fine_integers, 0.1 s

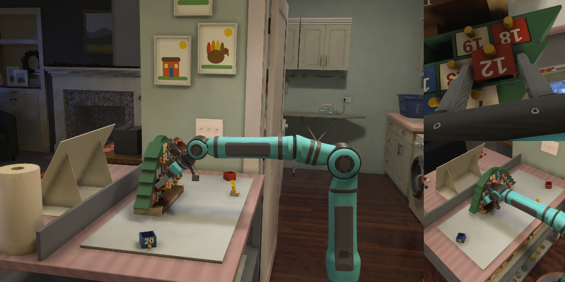R 784 109 145, 70 9 -71, -12 99 0, 58. Base. Camera 71 1576 638, 31 -93 -19, -95 -32 2
78436,10879,14461,-1468,23565,583,5778,0,0,0

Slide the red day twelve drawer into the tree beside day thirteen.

78238,10896,14420,-1466,23556,590,6478,1,-1,0
